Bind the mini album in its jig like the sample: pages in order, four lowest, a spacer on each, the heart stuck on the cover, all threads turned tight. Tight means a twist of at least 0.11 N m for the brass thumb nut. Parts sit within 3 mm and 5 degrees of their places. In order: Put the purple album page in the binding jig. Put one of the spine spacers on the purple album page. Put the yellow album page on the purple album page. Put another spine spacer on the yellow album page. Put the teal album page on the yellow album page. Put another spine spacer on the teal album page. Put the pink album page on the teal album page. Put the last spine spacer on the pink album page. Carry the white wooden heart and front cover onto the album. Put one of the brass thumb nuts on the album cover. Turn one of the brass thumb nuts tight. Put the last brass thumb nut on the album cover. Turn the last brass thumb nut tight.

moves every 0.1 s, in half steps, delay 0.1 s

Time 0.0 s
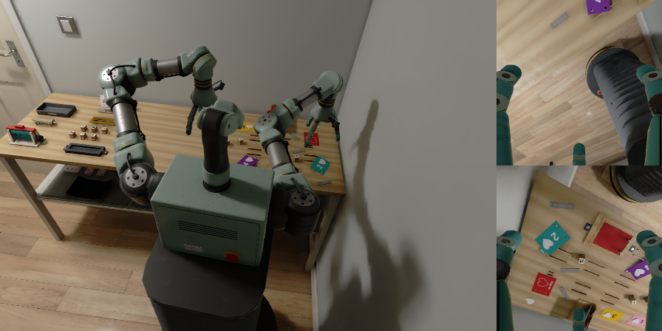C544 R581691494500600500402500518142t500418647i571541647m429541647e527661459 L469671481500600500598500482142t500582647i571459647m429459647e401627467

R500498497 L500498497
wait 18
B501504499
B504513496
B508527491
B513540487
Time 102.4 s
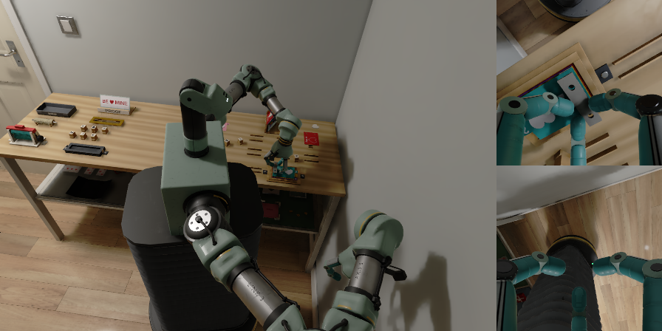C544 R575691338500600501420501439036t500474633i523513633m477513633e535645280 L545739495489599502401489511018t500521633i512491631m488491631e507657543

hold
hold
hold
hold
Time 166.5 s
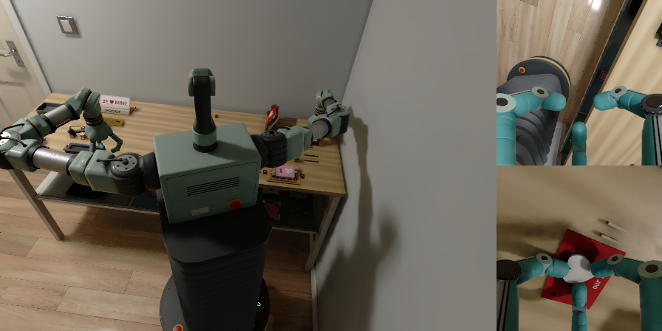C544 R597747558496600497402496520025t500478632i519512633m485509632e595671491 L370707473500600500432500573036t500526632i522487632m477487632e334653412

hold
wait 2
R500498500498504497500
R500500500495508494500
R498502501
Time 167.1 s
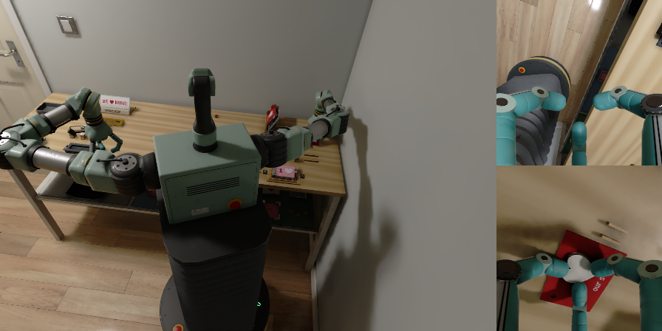C544 R597748558497600496402498522025t500478632i519512633m485509632e594671492 L370707473500600500432500573036t500526632i522487632m477487632e334653412

R499504498498506497500
R499504498
R499506496i487492490
Rt500510494i485491489m512495492
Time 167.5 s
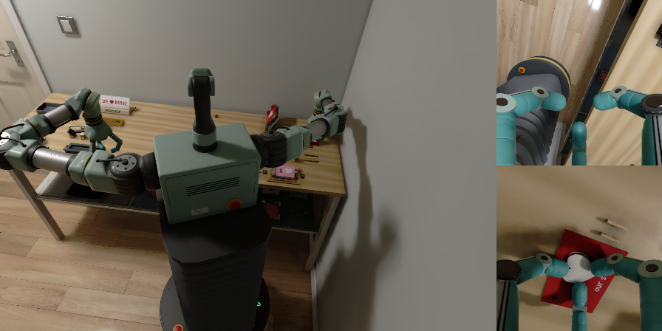C544 R597748559498600495403499524025t500478633i520512633m485509632e593672493 L370707473500600500432500573036t500526632i522487632m477487632e334653412

Rt500511494i484490488m513494492
Rt500511493i483490487m514494491
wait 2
R498500497
R498494497
R498488497
R500478497
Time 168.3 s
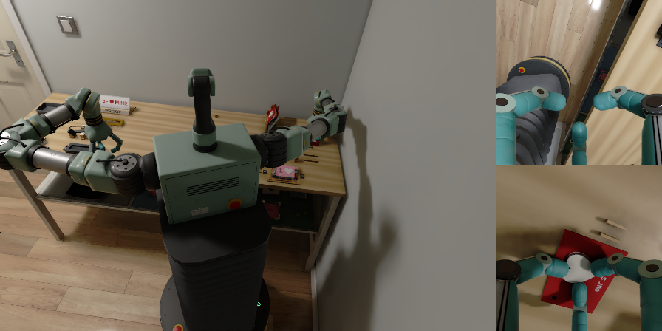C544 R597748558498600495403499524025t500478632i520512633m485509632e593672493 L370708473500600500432500573036t500526632i522487632m477487632e334653412

R500466497t500508496i487492491m510496495
R500454497
R498444497
R498438497
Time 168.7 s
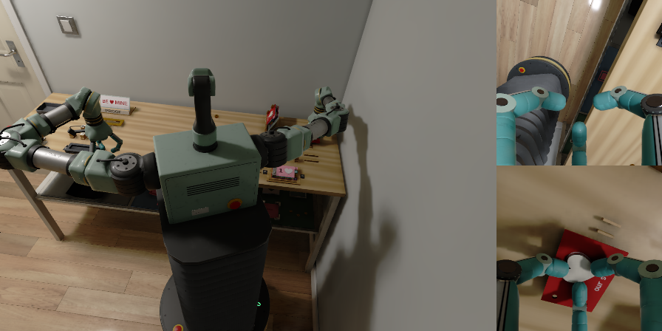C544 R597742558498600495403499524025t500478633i520512633m485509633e595669492 L370707473500600500432500573036t500526632i522487632m477487632e334653412

R498444497
R499454498
R500472497
hold
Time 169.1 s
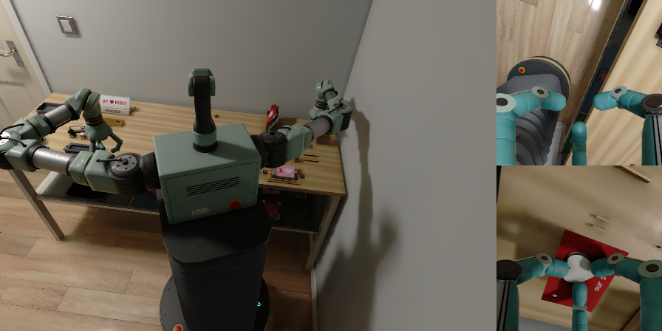C544 R597735559498600495403499524025t500478633i520512633m485509633e596666491 L370707473500600500432500573036t500526632i522487632m477487632e334653412

hold
hold
R472476493500488500500
R445452489500476500500
R407422484500460503500
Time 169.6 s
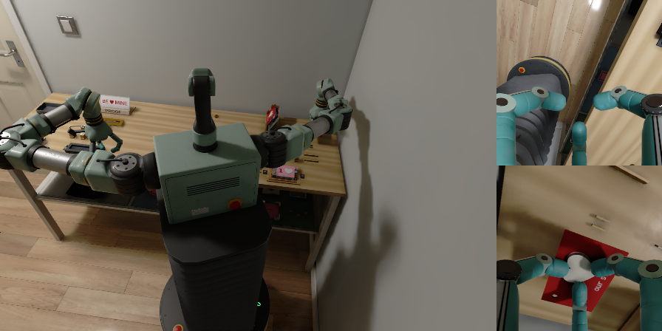C544 R596733558498600495403499524025t500478633i520512633m485509633e596665491 L370707473500600500432500573036t500526632i522487632m477487632e334653412

R383406479500452503500
R363406476501446504500
R352416474502444503500t500508495i486492489m510496493e484466519 Le502500506
R344442473501442504500t500509494i484491488m512496492
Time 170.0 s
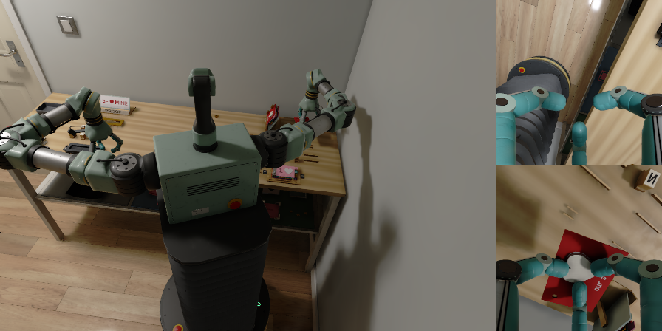C544 R579720556498600495400498499025t500478633i520512633m485509633e597660490 L370707473500600500432500573036t500526632i522487632m477487632e334653412

R336462472500440503500t500511494i483490487m513495491
R332480470500440503500
R329486469501440504500
R329494469501444504500t500510494
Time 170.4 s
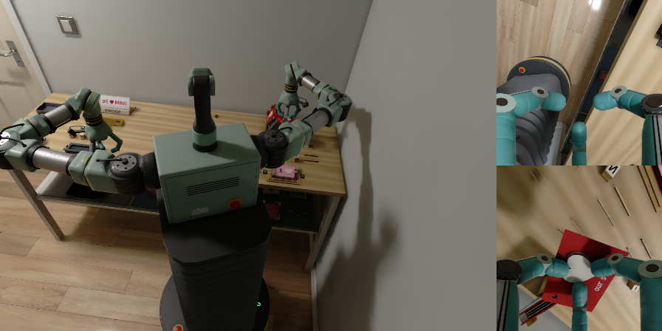C544 R553713552499600495406497466025t500478633i520512633m485509633e592657495 L370707473500600500432500573036t500526632i522487632m477487632e334653412

R329502469501446504500
R330512471501450504500
R330520471501452504500
R333526471500456503500
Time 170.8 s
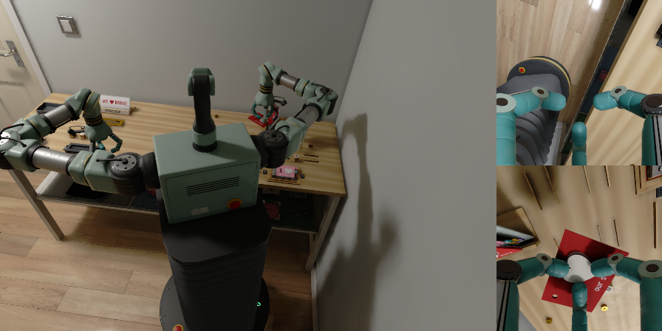C544 R521713547498600495424495435025t500478633i520512633m485509633e576658508 L370708473500600500432500573036t500526632i522487632m477487632e334653412

R333530468500460503500
R334532470501464502500
R334534470502466503500
R336538472502470503500
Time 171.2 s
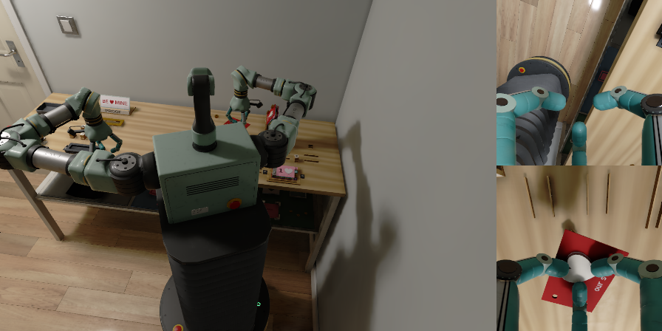C544 R497718543499600494439495421025t500478633i520512633m485509633e561661516 L369708473500600500432500573036t500526632i522487632m477487632e334653412

R336538472502476503500
R336540472500482503500
R336540472501486502500
R338542472501490502500
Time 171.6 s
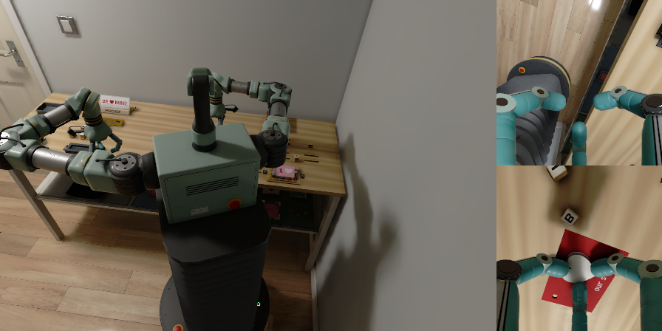C544 R466725538498600494453494412025t500478633i520512633m485509633e531666522 L369708473500600500432500573036t500526632i522487632m477487632e334653412

R343542471501494502500
R368534475
R400526482t500511493i482490486m514495491
R445514489501502502500
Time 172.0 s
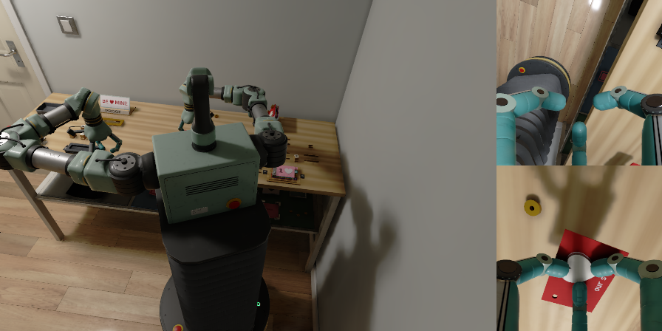C544 R442732534499600494456494410025t500478633i520512633m485509633e512669520 L369708473500600500432500573036t500526632i522487632m477487632e334653412

R476506495
hold
hold
hold
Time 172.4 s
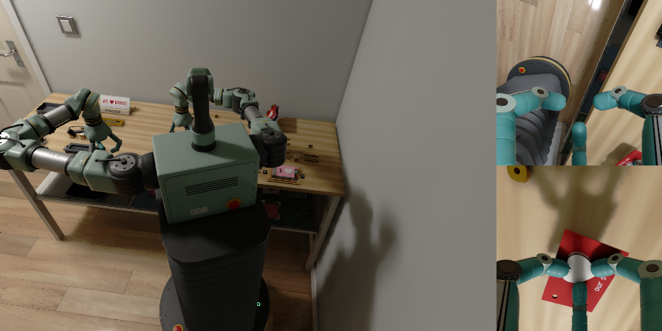C544 R435734533498600495455494411025t500478633i520512633m485509633e505671519 L369708473500600500432500573036t500526632i522487632m477487632e334653412

hold
hold
hold
R504496499
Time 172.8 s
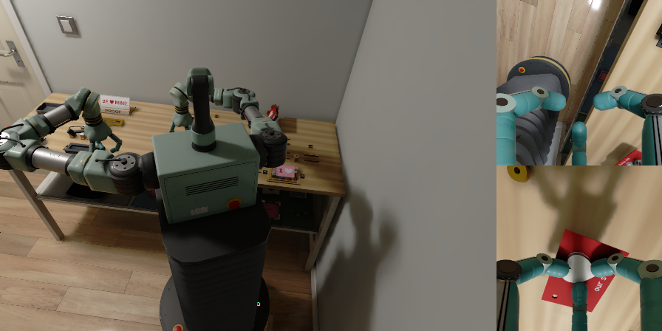C544 R435734533498600495455494411025t500478633i520512633m485509633e505671519 L369708473500600500432500573036t500526632i522487632m477487632e334653412

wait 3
R503498498
B500501496
B500502488
B499504479
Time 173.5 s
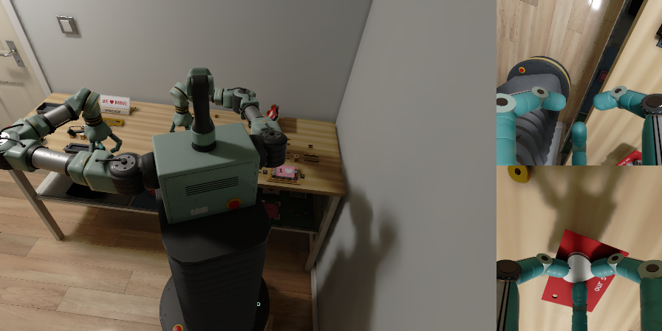C544 R435734533498600495455494411025t500478633i520512633m485509633e505671519 L369708473500600500432500573036t500526632i522487632m477487632e334653413

B499505470
B499507461
B499509453
B499510445
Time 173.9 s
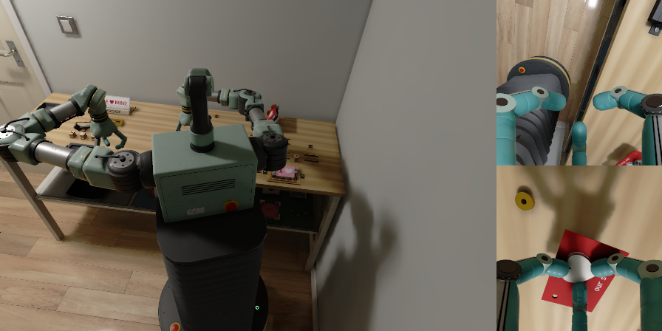C544 R444734535498600495448495415025t500478633i520512633m485509633e512671516 L373708480500600500438500578036t500526632i522487632m477487632e333653423

B499511438
B499513431
B498514426
B499515421
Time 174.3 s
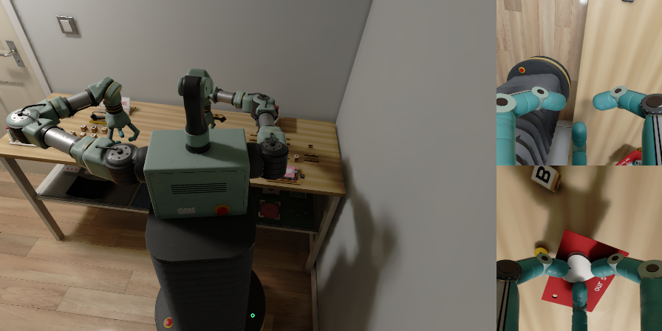C544 R462734537497600495435494424025t500478633i520512633m485509633e526671507 L383708495500600500451500587036t500526632i522487632m477487632e334653445

B499515416
B499516413
B498516410
B498517409
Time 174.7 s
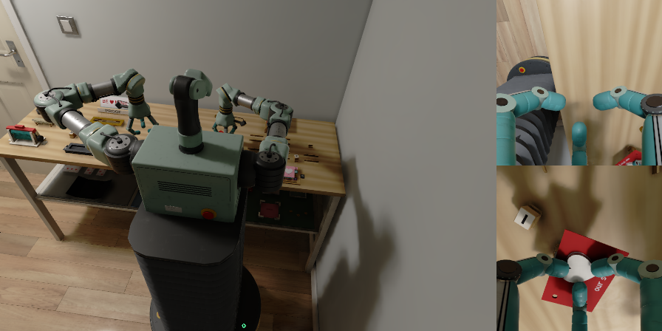C544 R490734535496600496418494443025t500478633i520512633m485509633e546671487 L403708514500600499475501597036t500526632i522487632m477487632e345653482

B499517409
B499517410
B499516411
B498516413
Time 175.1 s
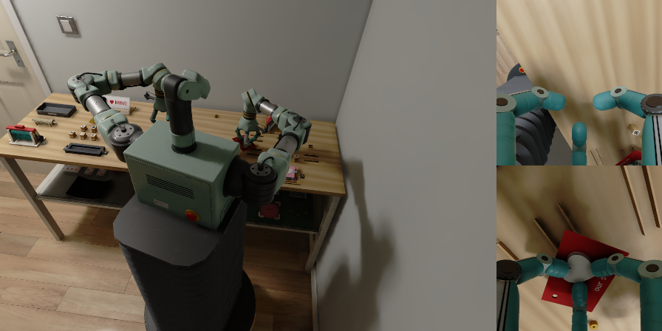C544 R515734526495600498406494465025t500478633i520512633m485509633e558671465 L426708527500600499500501600036t500526632i522487632m477487632e362653510

B499515416
B499514420
B499513425
B498513431
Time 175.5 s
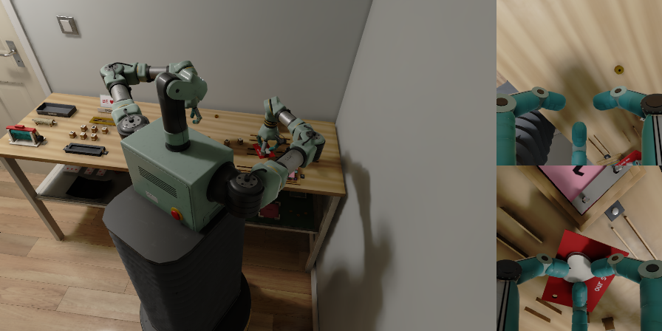C544 R537734512495600499401494488025t500478633i520512633m485509633e564671444 L450708534500600499523501597036t500526632i522487632m477487632e383653531

B499512438
B499510445
B499508453
B499507461
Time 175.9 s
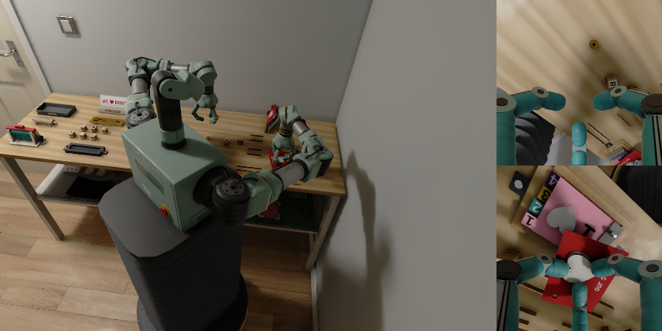C544 R548734501494600500400494503025t500478633i520512633m485509633e566671432 L466708535500600500537500593036t500526632i522487632m477487632e396653541

B499506469
B499504478
B500502488
hold
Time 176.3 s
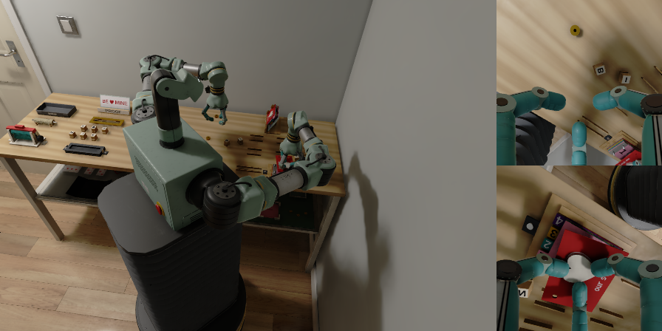C544 R555734492494600500401494512025t500478633i520512633m485509633e565671422 L477708535500600500546501589036t500526632i522487632m477487632e408653547

hold
hold
hold
R505498494502476499500
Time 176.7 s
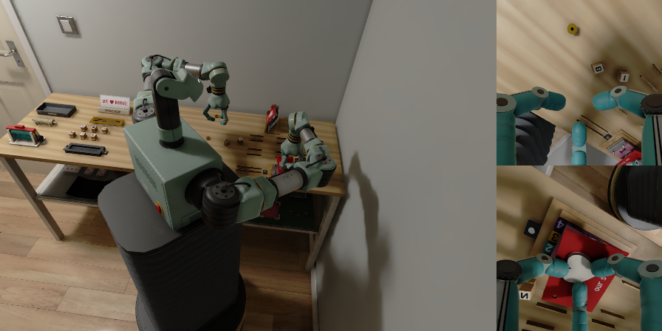C544 R556734492494600500401494513025t500478633i520512633m485509633e565671422 L477708535500600500546500589036t500526632i522487632m477487632e408653548

R512498489503450498500
R521500485502418496500
R527502483504398495500
R529504482502386496500
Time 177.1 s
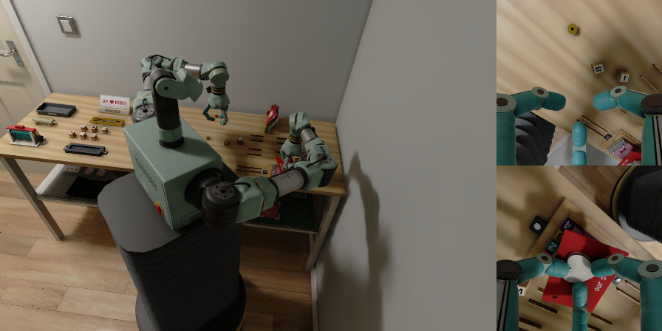C544 R557734491495600500401495491025t500478633i520512633m485509633e566670421 L477708535500600500546500589036t500526632i522487632m477487632e408653548

R530504480502380496500
R527506480502378496500t500510494i481490485m514496491
R527508480502380496500
R524506482500398497500
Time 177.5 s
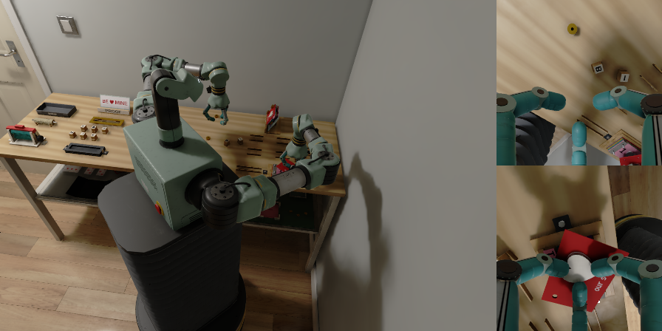C544 R562735489498600499427498431025t500478633i520512633m485509633e568666419 L477708535500600500546500589036t500526632i522487632m477487632e408653548

R519506486500422497500
R511502492499454498500
hold
hold
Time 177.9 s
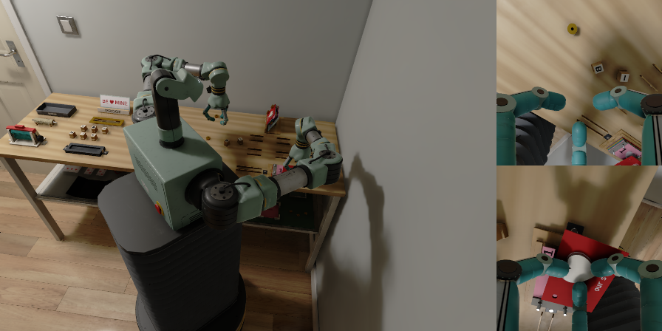C544 R566737487500600499471499404025t500478633i520512633m485509633e569663418 L477708535500600500546500589036t500526632i522487632m477487632e408653548

hold
hold
R476496498502500499500
R453498500503498500500
R437498502
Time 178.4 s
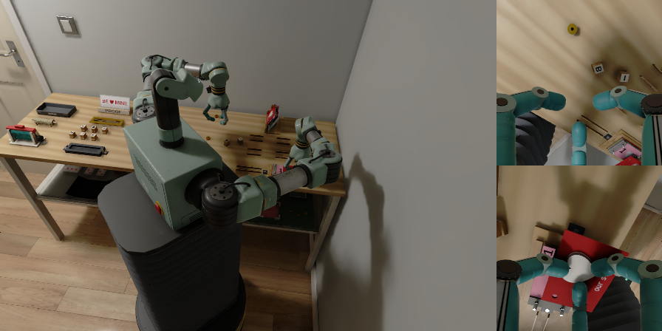C544 R565737487501600499472499404025t500478633i520512633m485509633e568663418 L477708535500600500546500589036t500526632i522487632m477487632e408653548

R440498502503496500500
R458496501
R477496499
hold
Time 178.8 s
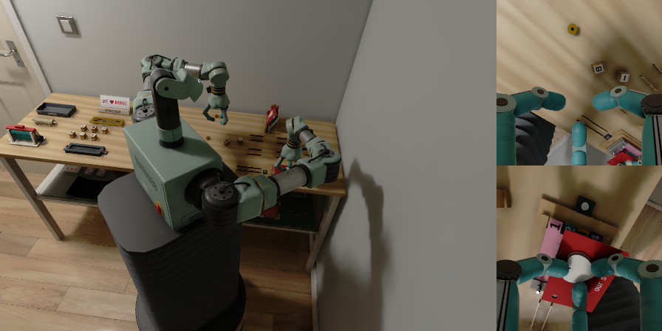C544 R555737488501600500474500403025t500478633i520512633m485509633e568664419 L477708535500600500546500589036t500526632i522487632m477487632e408653548

hold
hold
hold
R498500511
R498502524
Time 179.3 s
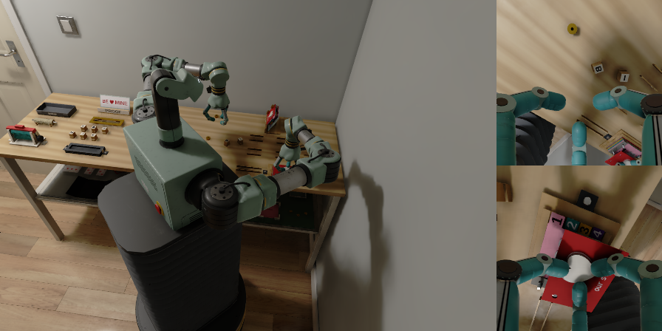C544 R555737488501600500474500403025t500478633i520512633m485509633e568664419 L477708535500600500546500589036t500526632i522487632m477487632e408653548

R495502531
R497502527
R499500518
R500500510500500500500
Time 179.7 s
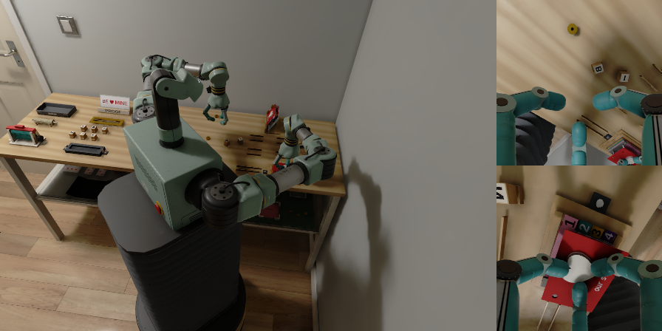C544 R555737493501600500474500403025t500478633i520512633m485509633e565664424 L477708535500600500546500589036t500526632i522487632m477487632e408653548

R500502503
R497504500
R498506497
R500508497
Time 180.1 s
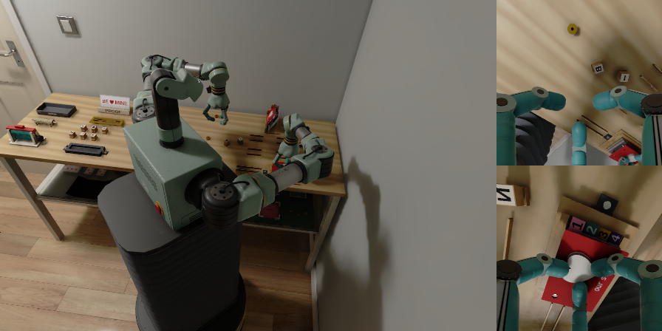C544 R555738494500600500474500403025t500478633i520512633m485509633e564665425 L477708535500600500546500589036t500526632i522487632m477487632e408653548

hold
R500502497
hold
hold
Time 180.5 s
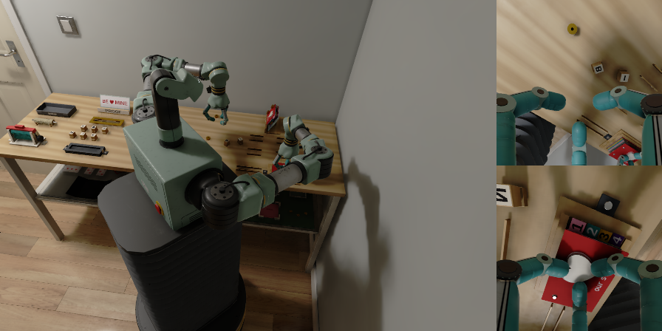C544 R555740494500600500474500403025t500478633i520512633m485509633e564666425 L477708535500600500546500589036t500526632i522487632m477487632e408653548

R499502496
R499506496
R499508496
R500506497
hold
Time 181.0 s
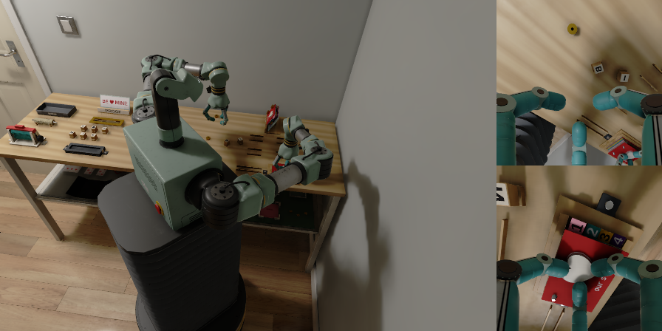C544 R555741494500600500474500403025t500478633i520512633m485509633e564666425 L477708535500600500546500589036t500526632i522487632m477487632e408653548

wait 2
Rt500508496i485492489m510496494
Rt500503499i494497497m504499499
R499498496501500502500t500499500i501500500m499500500
Rt500498500i502501500m498501500
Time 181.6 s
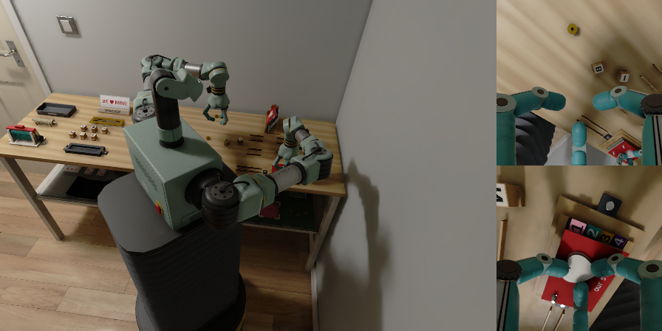C544 R555741494500600500474500403025t500478633i519512633m486511633e564667425 L477708535500600500546500589036t500526632i522487632m477487632e408653548

Rt500497500i503502500m497501500
Rt500498500i502501500m495502500
R499496498i500499500m495502500
Rt500501500m496501500
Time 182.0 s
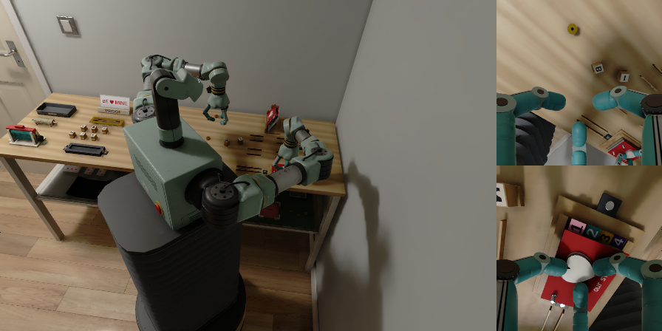C544 R555741494500600500474500403031t500476633i522513633m483512633e564667425 L477708535500600500546500589036t500526632i522487632m477487632e408653548

Rt500498500i501500500m496501500
R500490497
R499482496
R499472496
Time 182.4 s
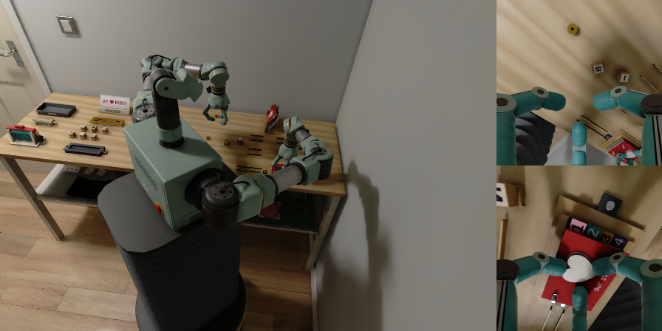C544 R555741494500600500474500403035t500474633i522513633m479513633e564667425 L477708535500600500546500589036t500526632i522487632m477487632e408653548

R500466497
R507468500
R511472502
R513482501
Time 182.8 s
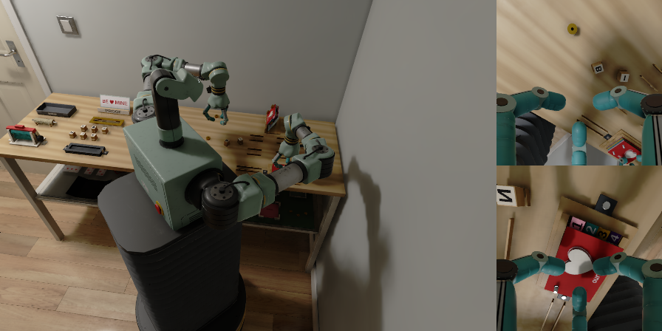C544 R555737494500600500474500403036t500474633i523513633m478513633e564664425 L477708535500600500546500589036t500526632i522487632m477487632e408653548

hold
hold
hold
R508482474500496500500 L496504525500476500500t500497500i498501500m503501500
